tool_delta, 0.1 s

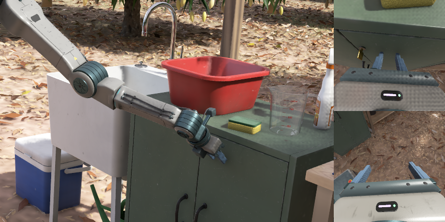R -611 618 1116, 74 67 0, 5 -5 -100, 110. L 215 629 1695, 54 67 51, 68 0 -73, 34. Camera 1444, 2 27 96, 100 -8 0

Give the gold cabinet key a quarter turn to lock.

R500500500500500500500 L494497493500505500500
